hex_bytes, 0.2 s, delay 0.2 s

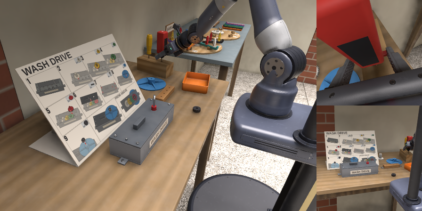R 35 384 1152, -65 62 45, 57 0 82, 69. Base. Camera 493, 2 51 86, 100 -4 0

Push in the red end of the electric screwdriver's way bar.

83F8227CC800800800616800800800
